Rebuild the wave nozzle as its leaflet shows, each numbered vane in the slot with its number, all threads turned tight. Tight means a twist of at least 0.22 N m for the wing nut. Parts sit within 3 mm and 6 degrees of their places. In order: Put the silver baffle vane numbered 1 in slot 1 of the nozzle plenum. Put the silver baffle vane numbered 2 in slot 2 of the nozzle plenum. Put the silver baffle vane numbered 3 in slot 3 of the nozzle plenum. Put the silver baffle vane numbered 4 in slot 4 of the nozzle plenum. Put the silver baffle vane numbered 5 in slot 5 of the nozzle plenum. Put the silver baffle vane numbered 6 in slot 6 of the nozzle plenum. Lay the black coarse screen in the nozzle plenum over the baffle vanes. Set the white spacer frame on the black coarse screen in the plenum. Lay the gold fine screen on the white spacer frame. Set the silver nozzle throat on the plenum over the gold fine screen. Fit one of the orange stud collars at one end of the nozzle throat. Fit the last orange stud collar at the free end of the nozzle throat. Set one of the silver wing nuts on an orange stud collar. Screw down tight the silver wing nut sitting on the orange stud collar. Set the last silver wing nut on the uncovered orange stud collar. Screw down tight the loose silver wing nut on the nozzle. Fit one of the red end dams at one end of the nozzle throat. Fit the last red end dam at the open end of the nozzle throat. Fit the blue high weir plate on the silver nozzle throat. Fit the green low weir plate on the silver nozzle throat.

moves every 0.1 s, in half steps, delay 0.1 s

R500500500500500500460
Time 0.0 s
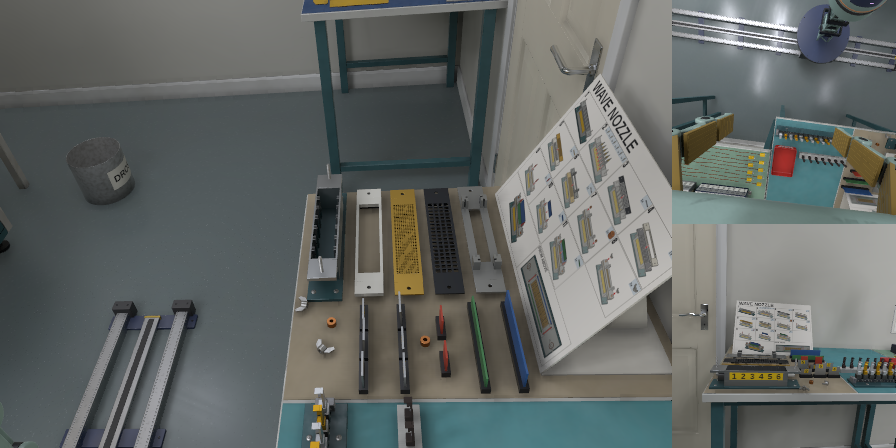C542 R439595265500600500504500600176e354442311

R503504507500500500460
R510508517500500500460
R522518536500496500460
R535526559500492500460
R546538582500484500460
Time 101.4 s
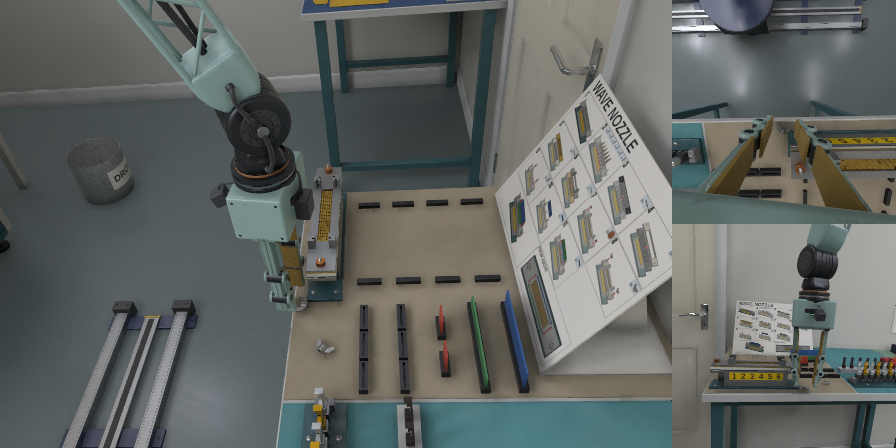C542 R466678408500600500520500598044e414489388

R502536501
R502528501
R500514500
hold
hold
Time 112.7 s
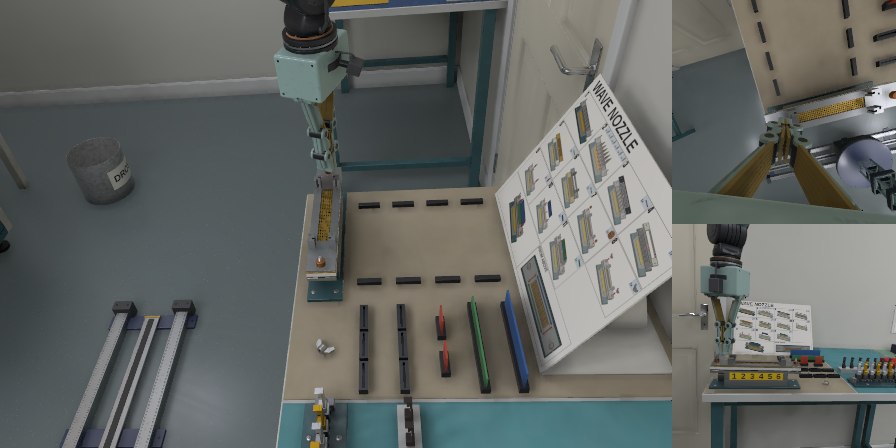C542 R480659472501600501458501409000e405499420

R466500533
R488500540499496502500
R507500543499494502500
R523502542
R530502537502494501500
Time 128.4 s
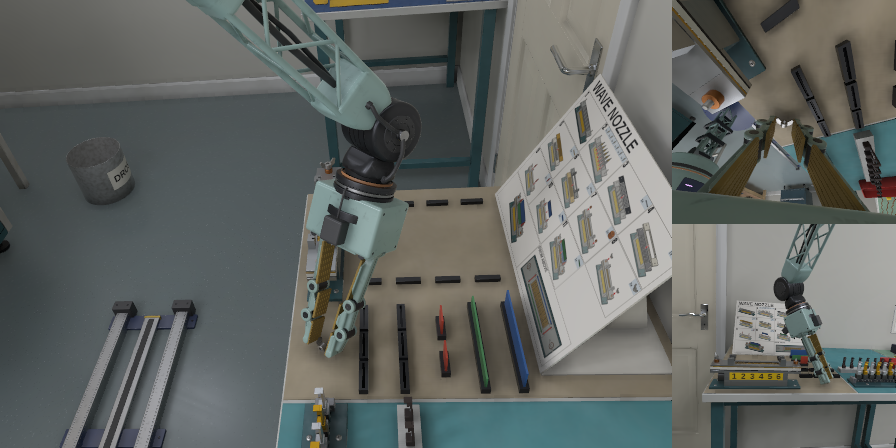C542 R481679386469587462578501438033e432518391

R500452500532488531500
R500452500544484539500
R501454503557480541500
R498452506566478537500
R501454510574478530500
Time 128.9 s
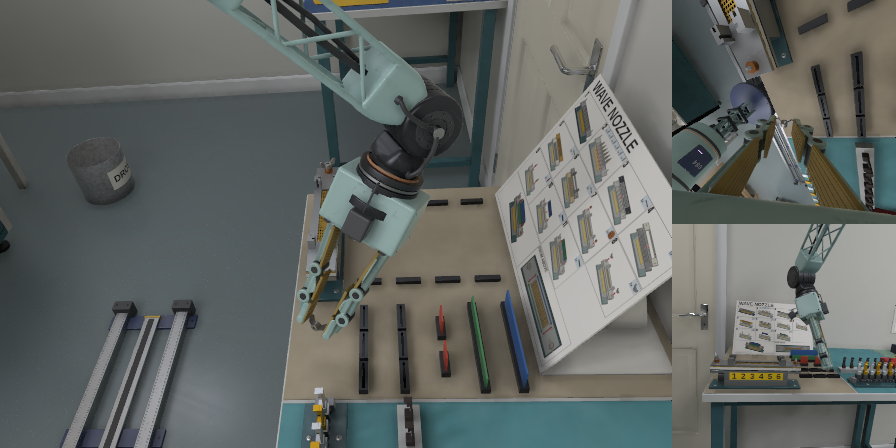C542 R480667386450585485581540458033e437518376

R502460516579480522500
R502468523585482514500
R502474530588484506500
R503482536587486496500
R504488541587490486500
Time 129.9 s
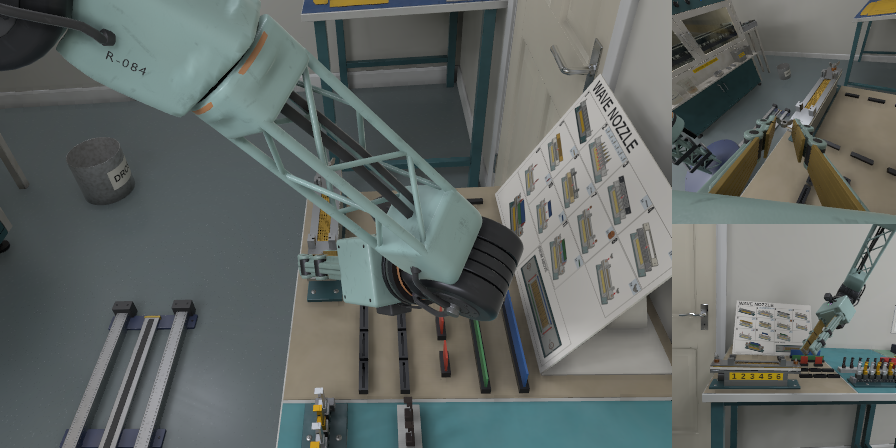C542 R482657404452554570587517546033e443523344

R503506531532504478500
R501514520518502488500
R501522510509500494500
R501522503
R502514501
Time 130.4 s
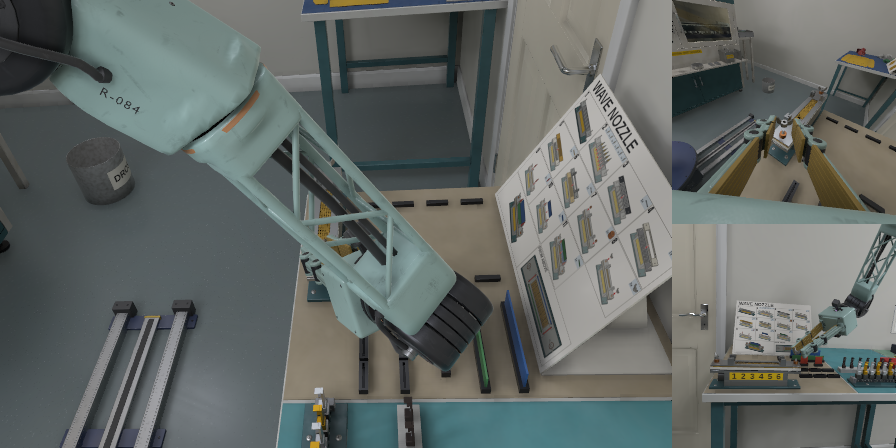C542 R482660408459547578589500546033e445527342

R500506500
R500504500
hold
hold
R500504500
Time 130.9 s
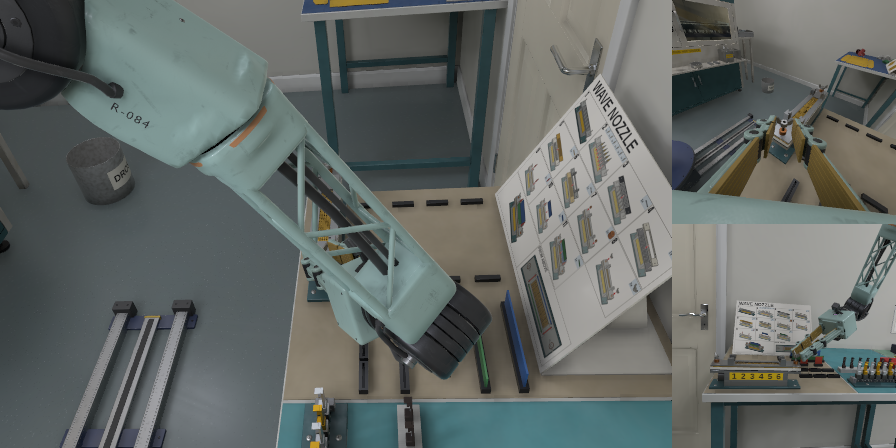C542 R482661408459547578589500546033e445528342

R500508500498500499500
R500512500
R500512500
R500508500
R500504500
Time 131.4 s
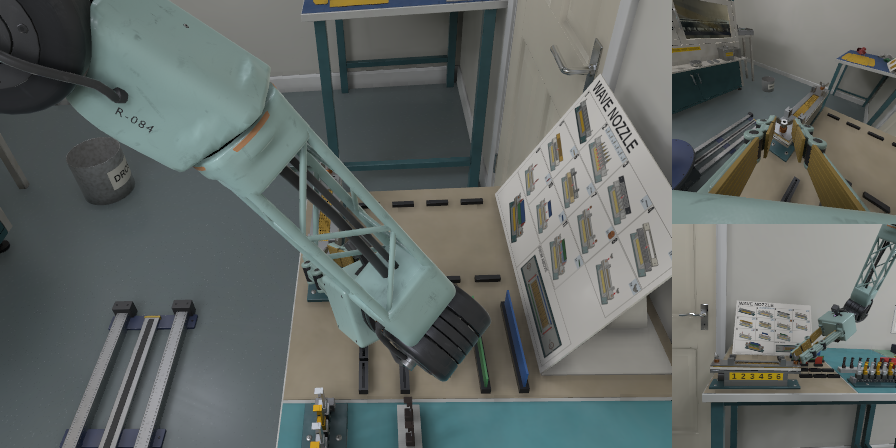C542 R482664408459547578589500546033e446529343

R500500500
hold
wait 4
R500500500500500500510
R501500498500500500508
hold
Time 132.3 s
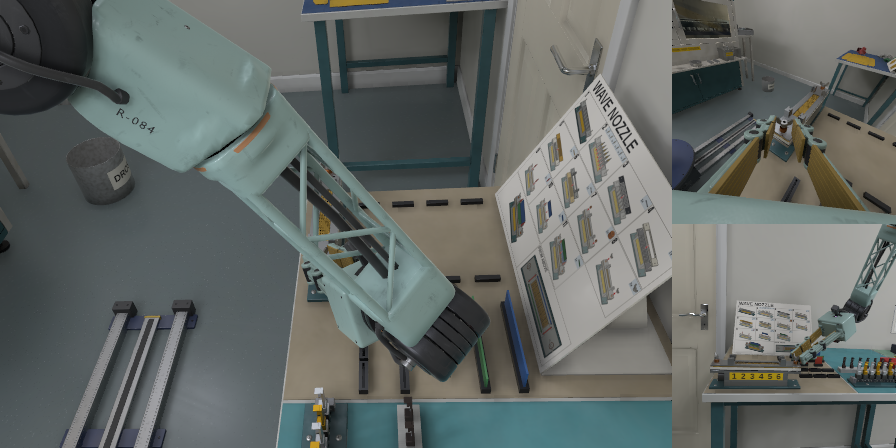C542 R482664408459548578589500546033e446529343

hold
hold
R499492502
R499480502
R500470500498498496500
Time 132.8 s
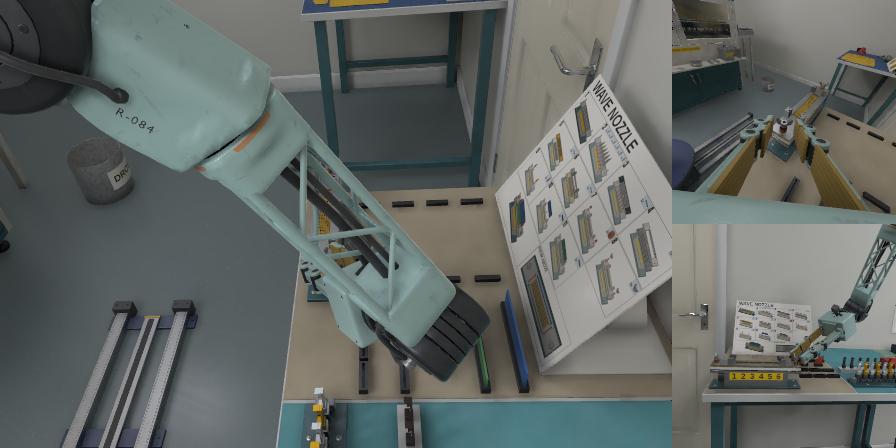C542 R482661408459548578589500546041e445528342

R500466500497492491500
R498470503493478478500
R497478505487460465460
R495486511483440450500
R493490514481424439500
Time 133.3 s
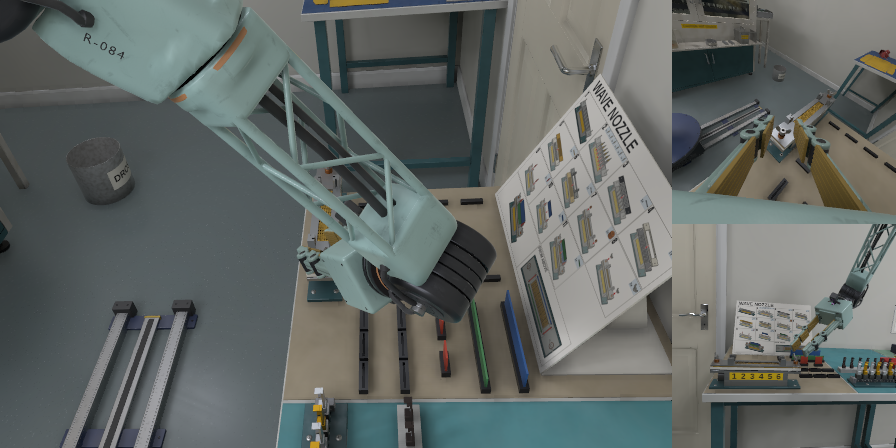C542 R482656409455563563572485567033e440516351

R493492522481414432500
R492496523482410433500
R491498525485406437500
R491500525488404439500
R489500527488404442500
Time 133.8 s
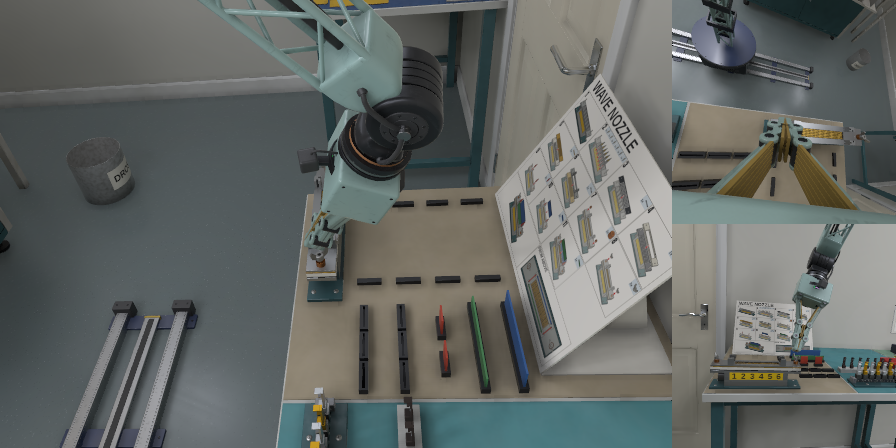C542 R480655415466592522491474596000e424497375

R491498525490406447500
R494500523490414454500
R495500518492426461500
R496506514494442469500
R498510511496458481500
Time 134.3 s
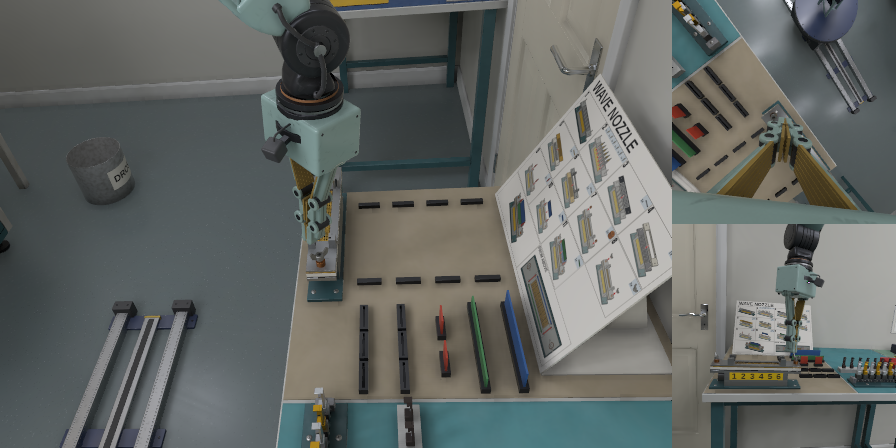C542 R478655419495600502425495566000e409483388

R500518507498476489500
R499520502499490494500
R508516498499494497500
R528506497500492500500
R540502491500488500500
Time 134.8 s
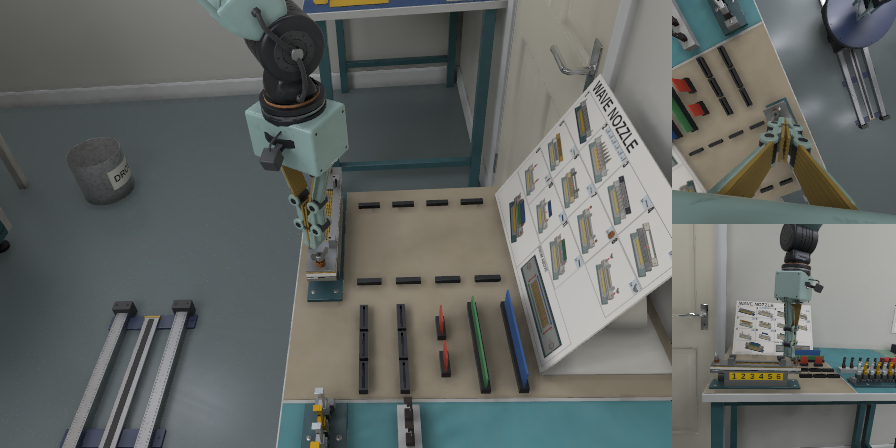C542 R480659420500600500417500555000e409484390

R543500483500488500500
R532502473501486498500
R517504463500486500500
R497500457499486497500
R486498457499488497500
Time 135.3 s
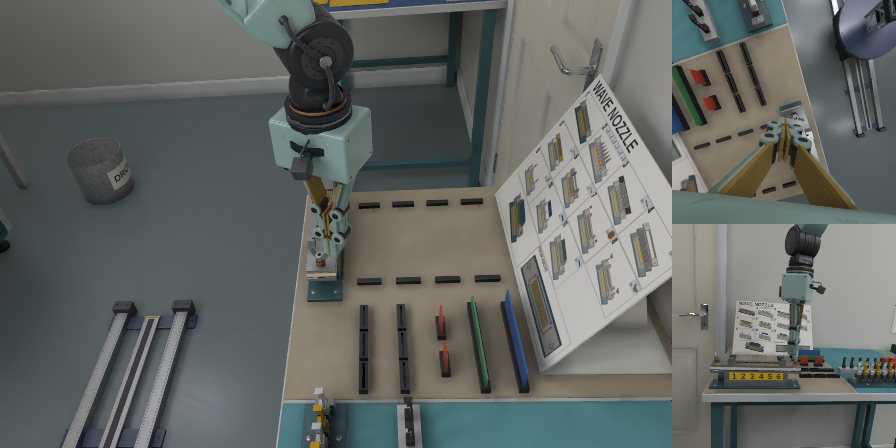C542 R486659413500600500411500545000e412486386

R475500459498488499500
R469500467500486500500
R464502485500486500500
R457500503499486502500
R458500520497486501500
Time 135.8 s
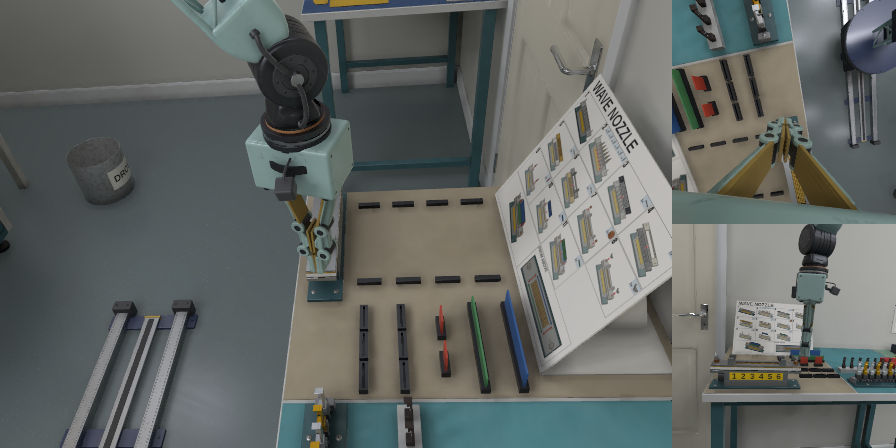C542 R478659407501600501406501534000e409481382

R466500530499486502500
R483500537499488502500
R500500543499488502500
R512500547499486502500
R519500544501486503500
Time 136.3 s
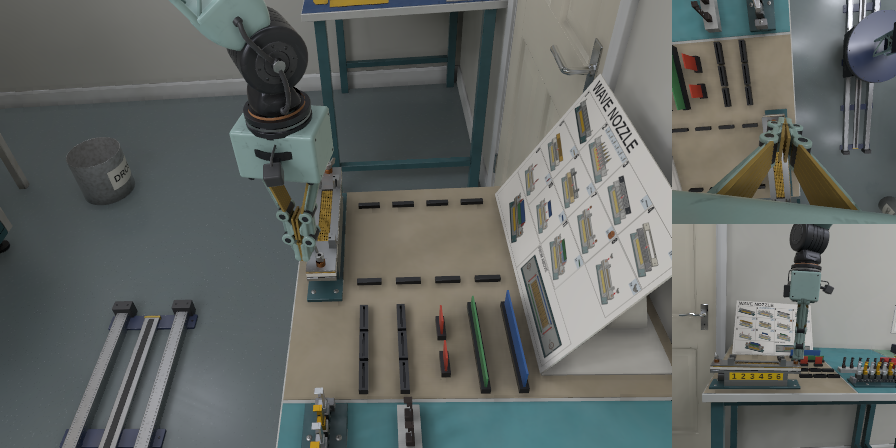C542 R475659416501600500403501523000e407481389

R528502531501486503500
R537502513502488501500
R545502497501488498500
R547502488502488497500
R534502477502486497500
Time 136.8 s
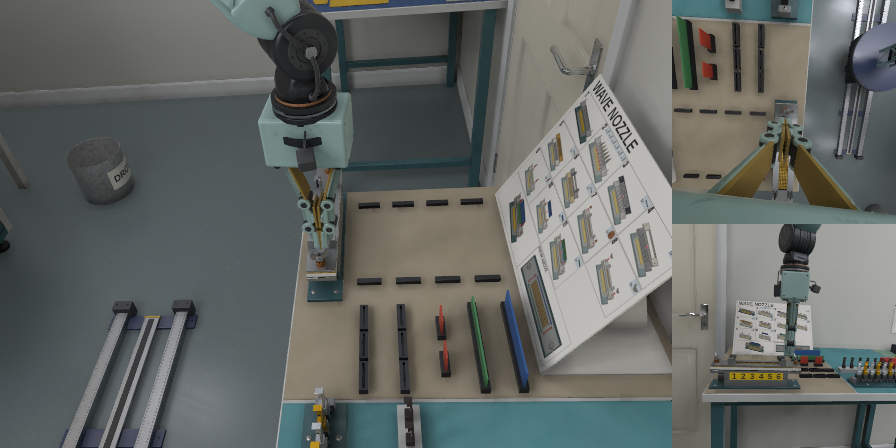C542 R484659419499600499401499512000e411487390

R516500462501486498500
R502498453501486498500
R498500448501488498500
R496500463501490498500
R498498482
